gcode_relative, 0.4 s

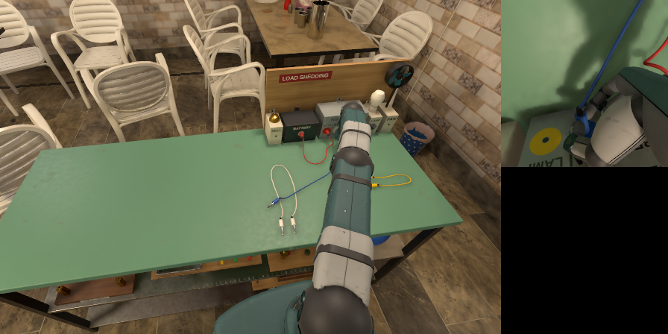R 729 -494 46, 55 -73 -40, -1 47 -88, 2, tips 22 35 107, 19 58 106, 6 45 62. Base. Head -15 49. Camera 15 153 769, 64 -17 -75, -26 -97 0

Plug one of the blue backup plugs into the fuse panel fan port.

G91 G1 X0.9 Y0.0 Z0.9 A0.0 B0.0 C0.0 S0.3
M100 (base) 0.2 0.0 0.0
